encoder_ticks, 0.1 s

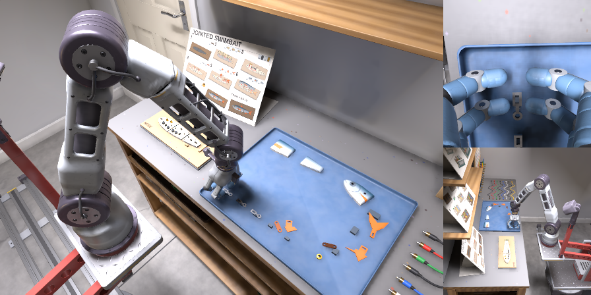R joints 33 19 131 18 38 -48, 648 -158 18, 0 23 -97, 100 0 0, 18, tips 18 -17 131, 18 17 130, -18 16 131, -18 -16 131. Torso joints 303. Base. Camera 290 -616 806, 44 54 -72, 70 -71 -9
2418,2269,3540,2254,2480,1504,18,18,-17,131,18,17,130,-18,16,131,-18,-16,131,303,0,0,2048

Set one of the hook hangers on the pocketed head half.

2418,2277,3541,2256,2472,1504,18,18,-17,131,18,17,130,-18,17,131,-18,-16,131,303,0,0,2048
